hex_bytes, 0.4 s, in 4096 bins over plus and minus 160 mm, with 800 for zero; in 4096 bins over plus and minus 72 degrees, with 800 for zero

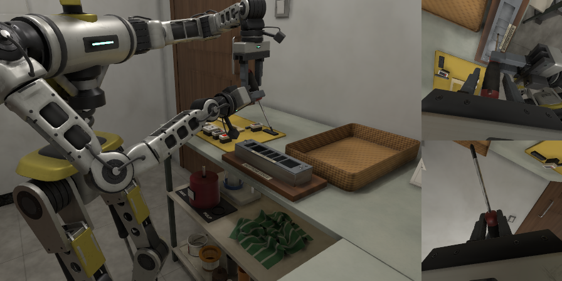R 135 217 889, 74 0 67, -56 56 62, 23. L 120 182 907, 1 100 -1, -74 0 -67, 50. Base. Camera 1246, -1 37 93, 100 2 0

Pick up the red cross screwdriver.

802803801802806B1DFFF9087FD7D48057E28008A7800800800
